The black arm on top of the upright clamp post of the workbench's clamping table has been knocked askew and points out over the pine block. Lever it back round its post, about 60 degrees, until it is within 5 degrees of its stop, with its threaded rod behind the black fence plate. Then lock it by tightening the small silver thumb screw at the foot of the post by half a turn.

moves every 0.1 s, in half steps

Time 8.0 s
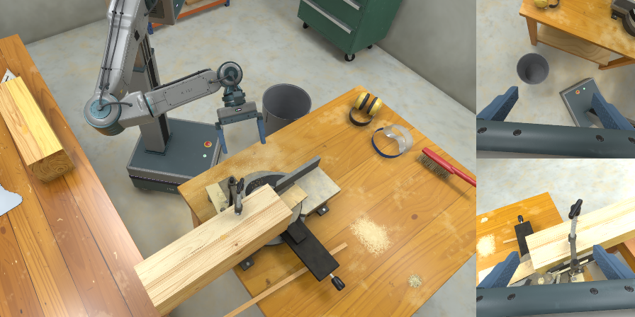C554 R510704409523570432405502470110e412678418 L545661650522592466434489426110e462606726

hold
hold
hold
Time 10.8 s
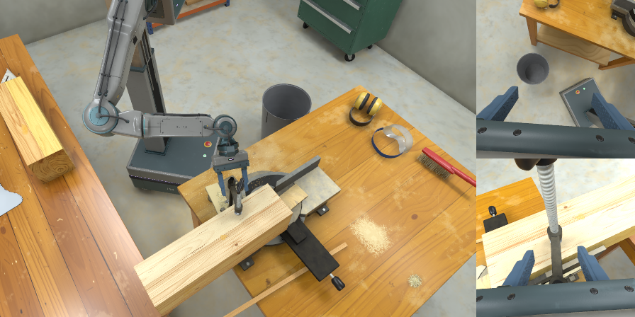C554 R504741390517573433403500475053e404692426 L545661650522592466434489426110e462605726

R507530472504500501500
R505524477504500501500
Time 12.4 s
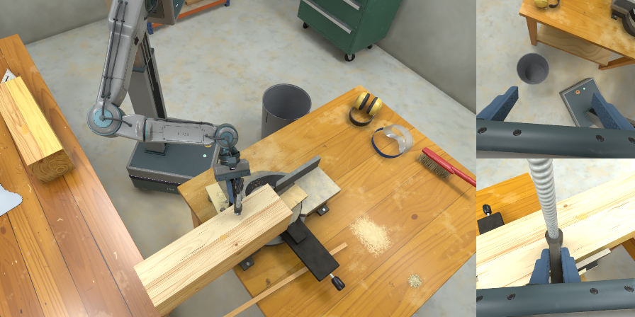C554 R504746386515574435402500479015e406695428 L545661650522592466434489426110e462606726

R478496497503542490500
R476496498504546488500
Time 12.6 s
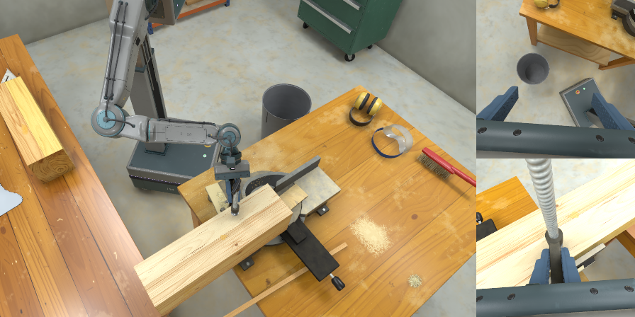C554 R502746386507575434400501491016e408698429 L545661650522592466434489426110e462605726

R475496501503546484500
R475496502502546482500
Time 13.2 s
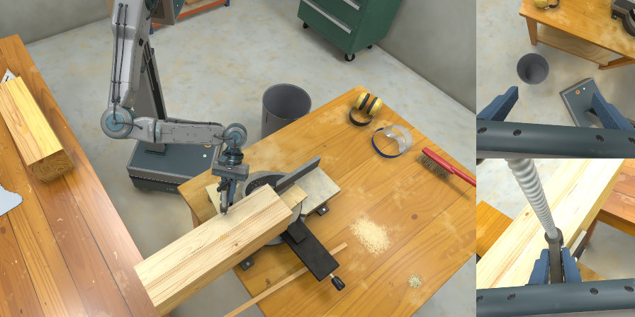C554 R496746387487575436405510531017e413703432 L545661650522592466434489426110e462606726

R478498510498546482500
R479498512496546482500
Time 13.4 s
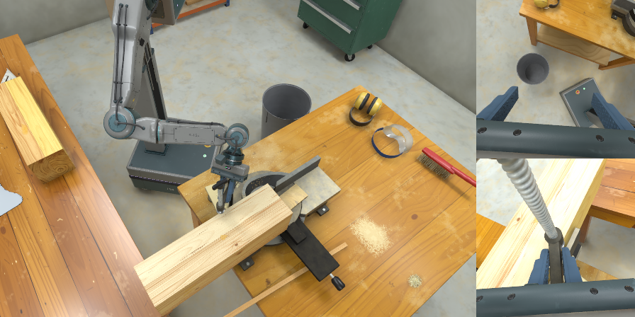C554 R494746387480576438411513543018e414705433 L545661650522592466434489426110e462606726

R479496512494544483500
R481496513492544484500
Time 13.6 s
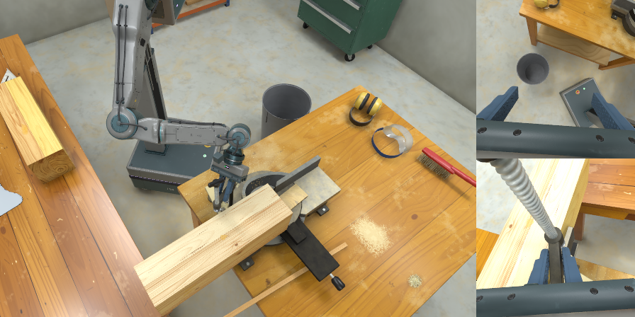C554 R492746388475576440418516555018e416706434 L545661650522592466434489426110e462606726

R482496515492544484500
R484496514490542484500
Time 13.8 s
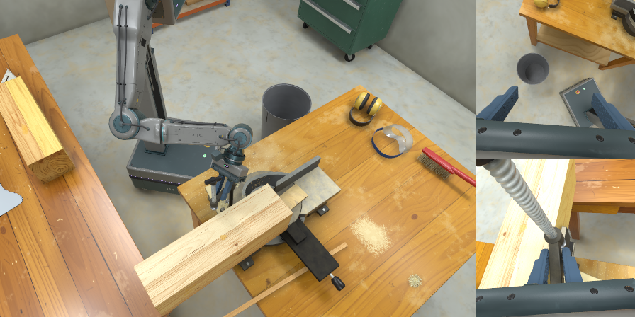C554 R490746390469576443426519565019e418707435 L545661650522592466434489426110e462606726

R489496510492530488500
hold
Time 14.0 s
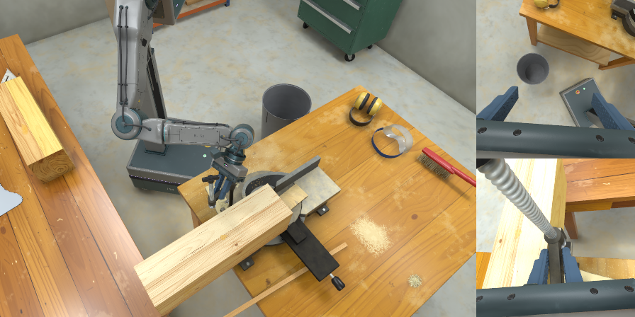C554 R489746390466576444432521570019e419708435 L545661650522592466434489426110e462606726

hold
hold
R499496503495504493522
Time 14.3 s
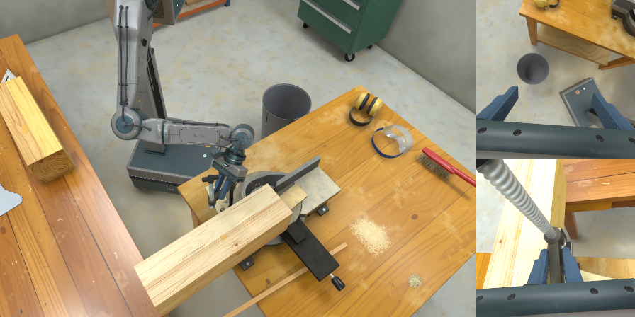C554 R489746390466576444432521570019e419708435 L545661650522592466434489426110e462606726

hold
hold
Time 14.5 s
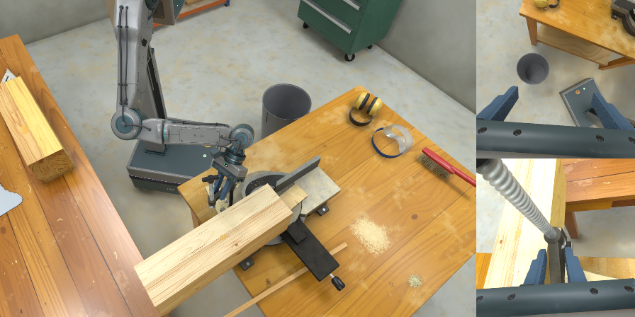C554 R490745391466576444433522571036e419708435 L545661650522592466434489426110e462606726

hold
R498494501497500499500
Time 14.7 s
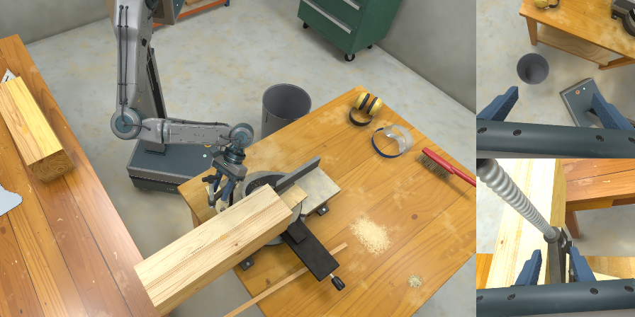C554 R490745391467575443434524571041e418708435 L545661650522591466434489426110e462606726

R493478498501486504500
R487458500503472508500
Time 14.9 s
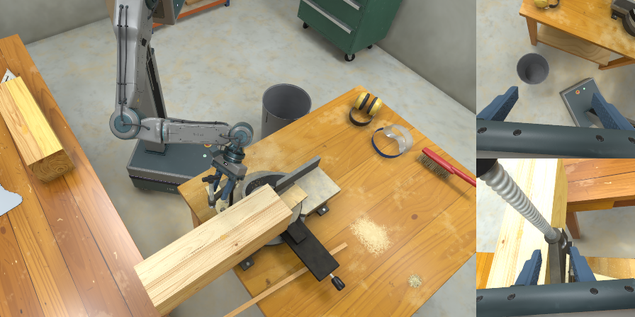C554 R489744391468575442431523568041e418707435 L545661650522592466434488426110e462606726

R482448509502462512500
R478452521503458514500
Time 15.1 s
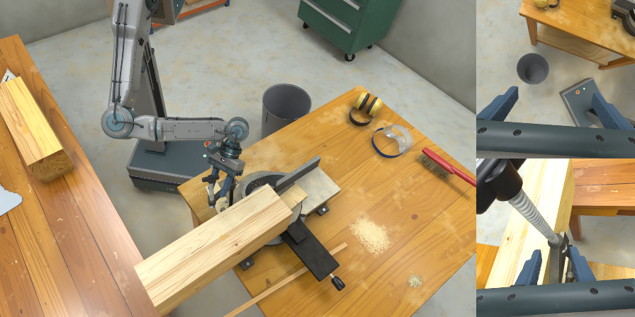C554 R488739391472574439422520560041e414702431 L545661650522592466434489426110e462606726

R478464533502456516500
R481476543500456519500
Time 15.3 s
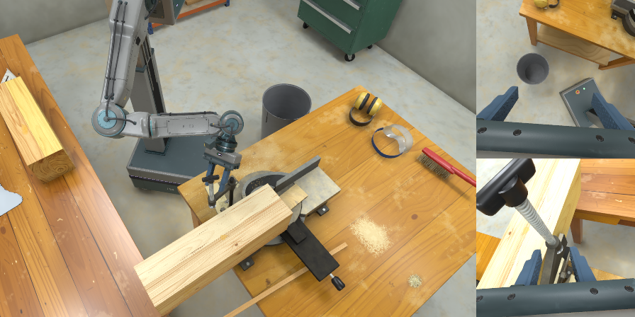C554 R486736394477573436414516549041e409697428 L544661650522592466434489426110e462606726

R485490548499458522500
R488504551497460522500
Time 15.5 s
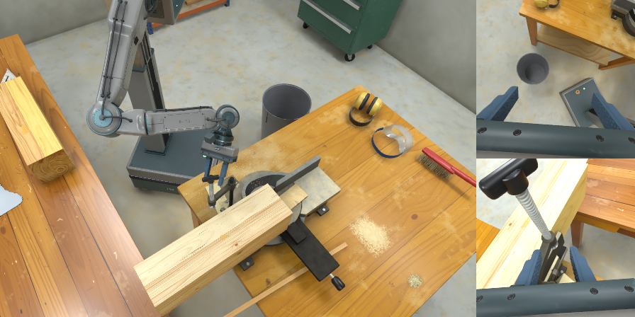C554 R485736398481572433408510537041e406695427 L544661650522592466434489426110e462606726

R492520550497460522500
R494534549495460523500
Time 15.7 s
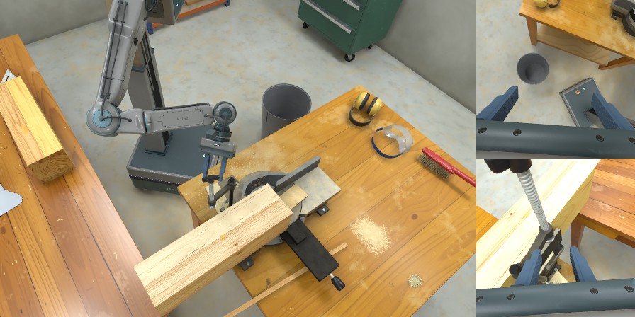C554 R485738403484570430403504526041e404697430 L545661650522592466434488426110e462605726

R499546545496462525500
R503556544494462525500 L496498501
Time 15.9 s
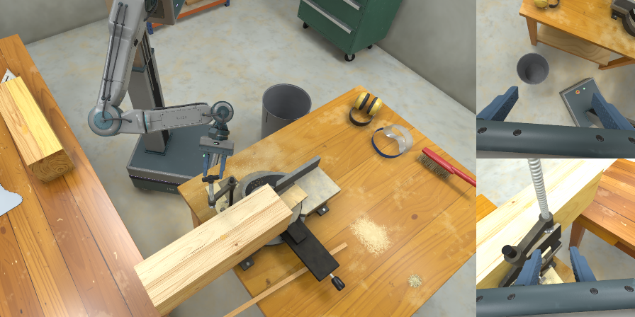C554 R485742407487568428401497514041e402704435 L545661650522592466434489426110e462605726

R509564537493464528500
R514572533493464528496
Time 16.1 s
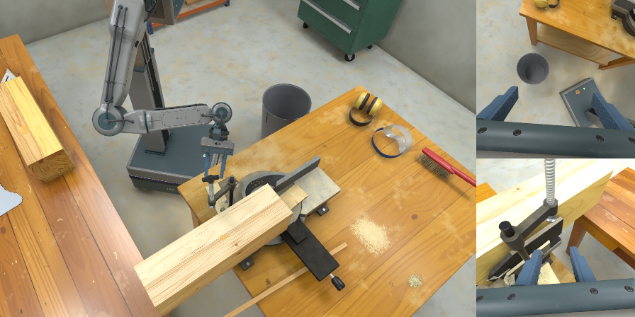C554 R486748410490566425401489504041e401712443 L544661650522592466434489426110e462605726

R518578527492466531500
R521580522492466531494
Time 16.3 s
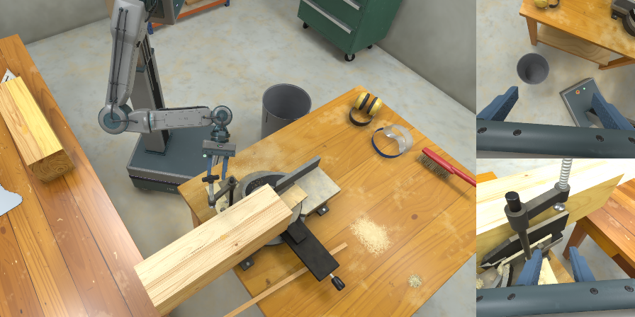C554 R487755412492563423402480494035e401720452 L545661650522592466434489426110e462605726

R523582517492468532500
R524580513493470534500
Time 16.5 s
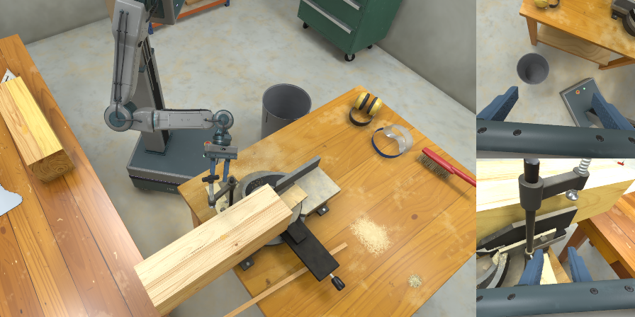C554 R490762413493561421406470485035e403726460 L545661650522592466434489426110e462606726

R524578508493470534500
R525574504494472536500
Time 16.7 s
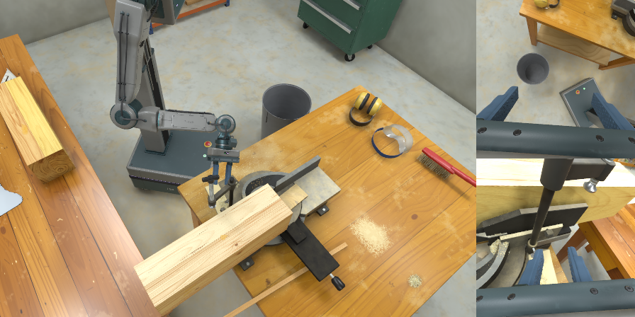C554 R492769414493558419411460478035e405731467 L545661650522592466434489426110e462606726

R523568498494472536500
R521562494495474538500
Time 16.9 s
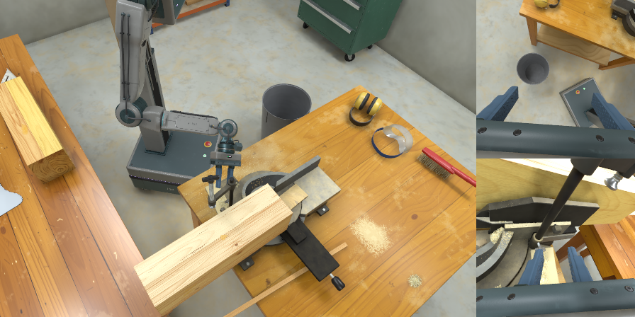C554 R494775414493556417418449472035e408734472 L545661650522592466434488426110e462606726

R520554491495476538500
R517548488497478539500
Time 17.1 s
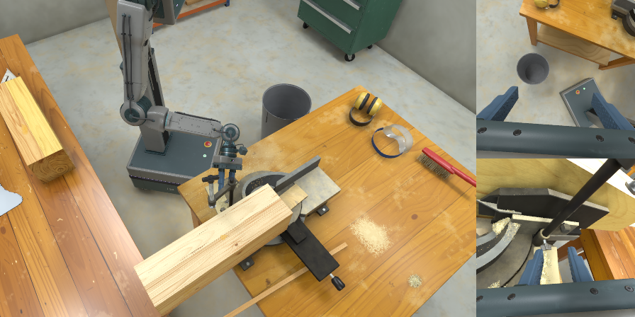C554 R496779413493554416427440468035e411735475 L545661650522592466434489426110e462606726

R513542483498478541500
R508536480499480539500
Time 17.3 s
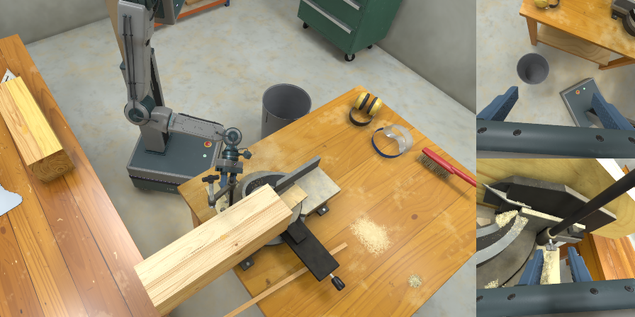C554 R497783412491552415437431464035e414736477 L545661650522591466434488426110e462606726

R503524486499486528500
R499510492
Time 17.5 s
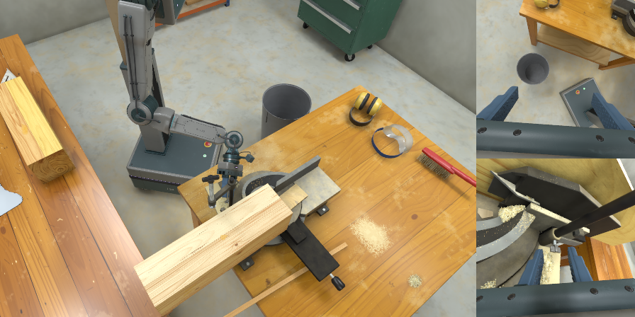C554 R498785410491551415445426462035e416737477 L545661650522592466434488426110e462606726

hold
hold
hold
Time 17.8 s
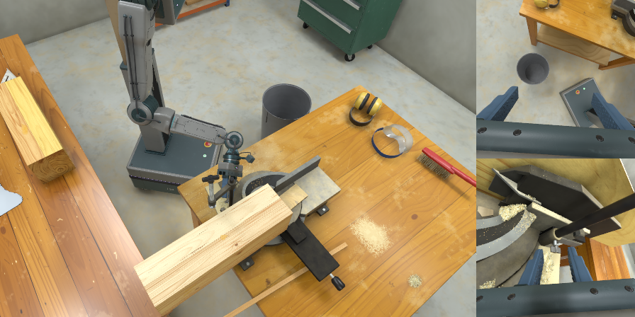C554 R497785410491551415446425461035e417737477 L545661650522591466434488426110e462606726

R497504491499500498496
R495510480
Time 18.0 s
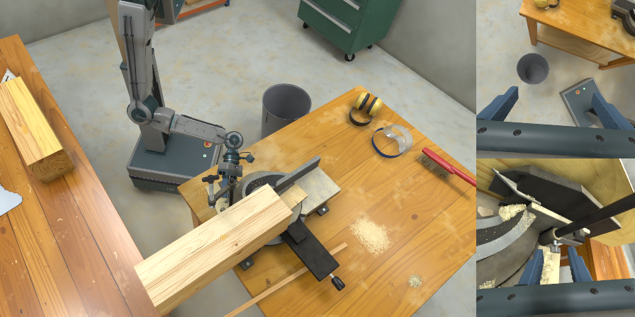C554 R497786410491551415446425461035e417737477 L545661650522591466434488426110e462606726

R496512476
R496510478
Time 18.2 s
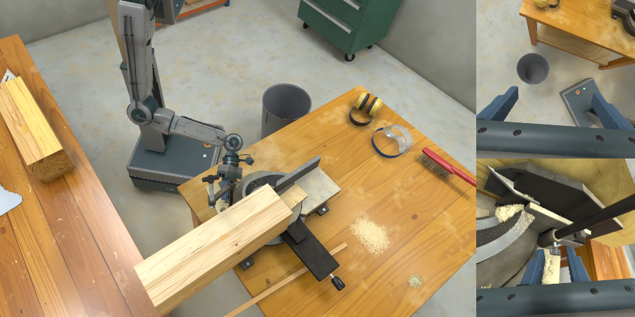C554 R497787408491551414445426462031e417736476 L545661650522591466434488426110e462606726

hold
R498502494
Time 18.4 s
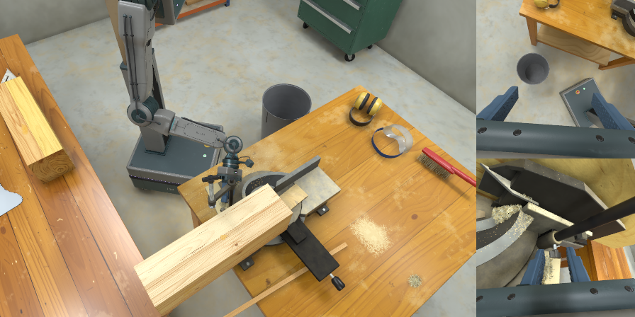C554 R497788406491551414445426462031e417736475 L545661650522592466434488426110e462606726

hold
R498500501500500500468
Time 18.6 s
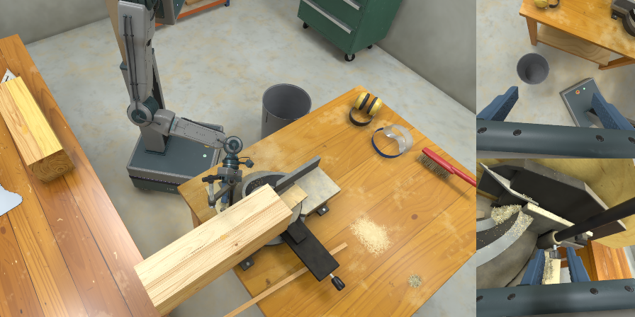C554 R497788406491551414445426462031e417736475 L545661650522592466434488426110e462606726

hold
hold
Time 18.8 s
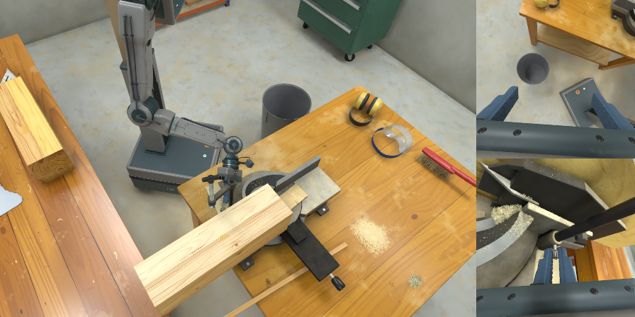C554 R497788406491551414445426462008e417736475 L545661650522591466434488426110e462606726

hold
R498498501503500497500
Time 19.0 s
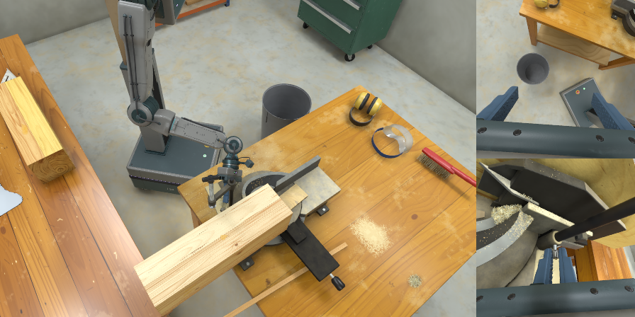C554 R497788406491551414445425462008e417736475 L545661650522592466434488426110e462606726

R498500501510500488500
R500500500518500474500
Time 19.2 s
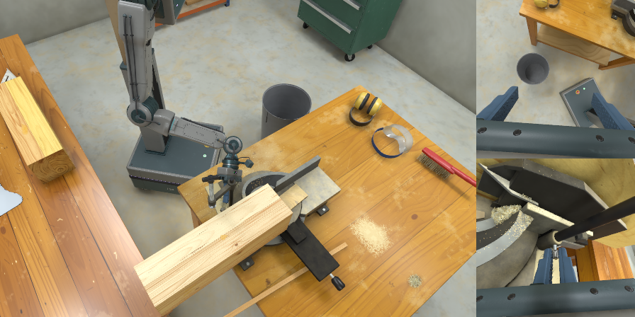C554 R497788406492552415444427460008e417736475 L545661650522592466434488426110e462606726

R501500502526500465500
R501500502529500462500
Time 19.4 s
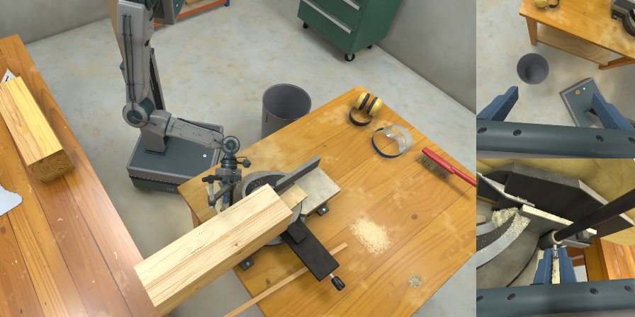C554 R497788406497559419437436456008e413734471 L545661650522591466434488426110e462606726

R501502502529500462500
R501502502529498462500
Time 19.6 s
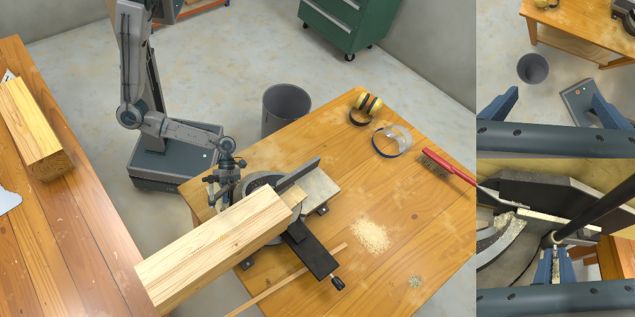C554 R497788406505565424430448451008e409731467 L544661650522591466434489426110e462606726

R501502502529498462500
R503502501528498460500
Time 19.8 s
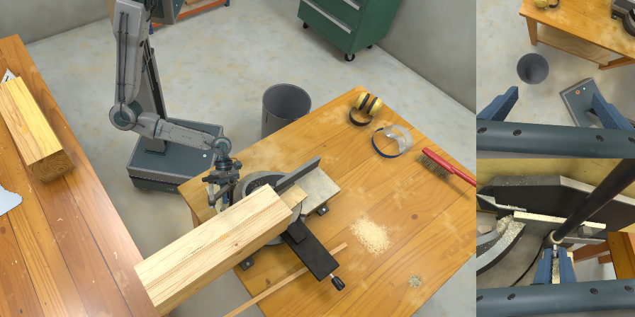C554 R497788407513570430425461447008e404728463 L544661650522591466434488426110e462606726

R503502501528500460500
R503500503528500460500
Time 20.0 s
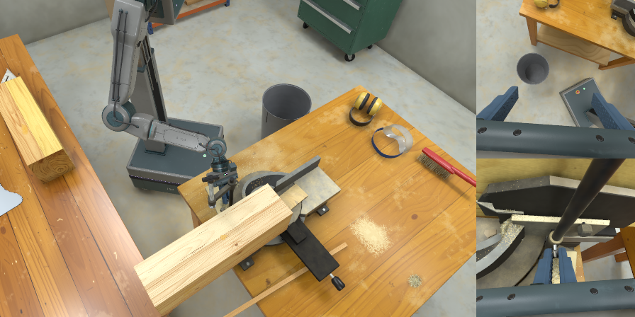C554 R497788407521574436421475444008e400724458 L544661650522591466434488426110e463606726

R503500503529498462500
R503500503529498462500
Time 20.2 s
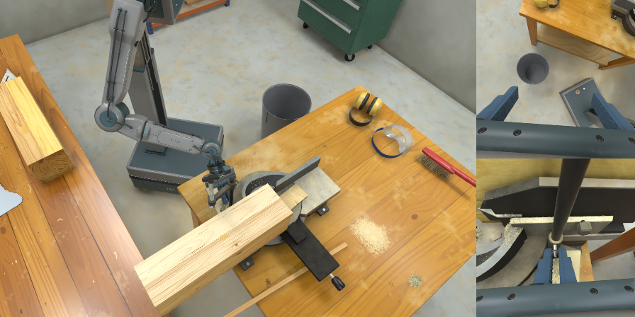C554 R498788407530576442419489443008e396720454 L544661650522591466434489426110e463605726

R503500503529498462500
R503500503528498460500
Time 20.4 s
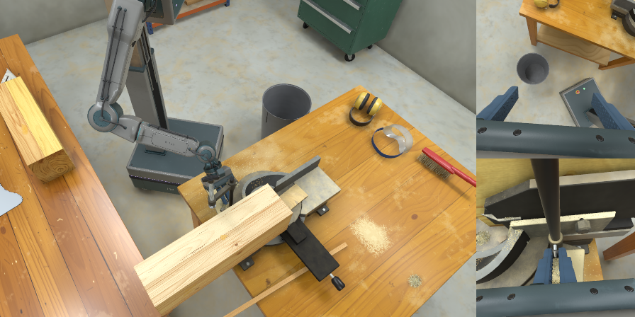C554 R498788407539576449418503443008e393716450 L544661650522591466434489426110e463605726

R503500503528498460500
R503500503528498460500
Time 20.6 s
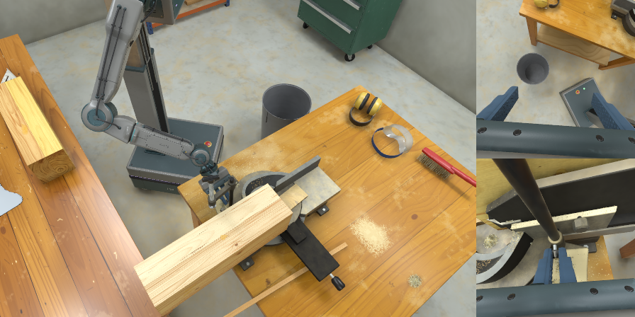C554 R498788407548575455419518443008e390712447 L544661650522591466434489426110e463605726

R503500503529498462500
R506500504529500462500
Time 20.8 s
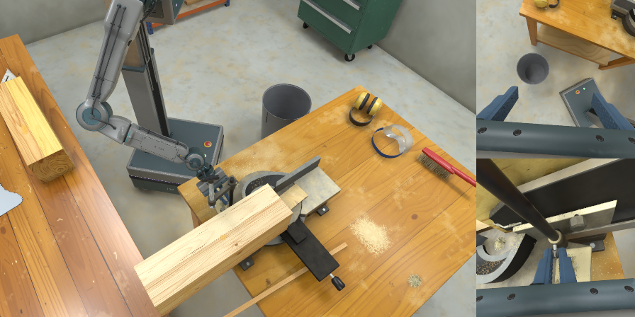C554 R498788407557572461422532445008e388709445 L544661650522591466434489426110e463606726

R506500504529508468500
R503500503531518474500
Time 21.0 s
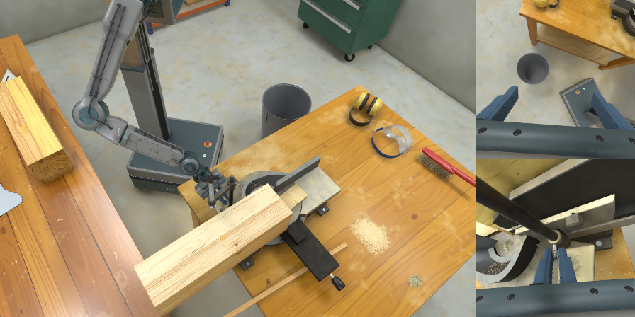C554 R498788407564569466426544449008e386707444 L544661650522591466434489426110e463605726

R503500503533528480500
R503500503533532484500
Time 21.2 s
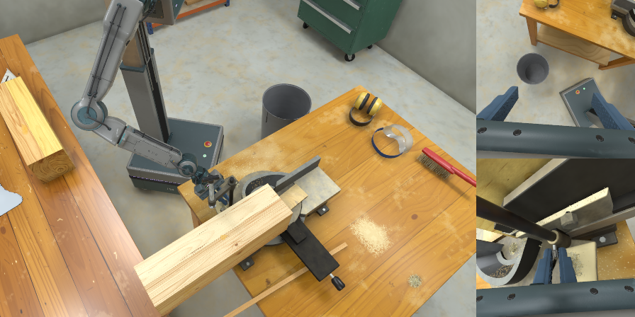C554 R498788407567567469427554458009e386706444 L544661650522592466434489426110e462605726

R503500503524524491500
hold
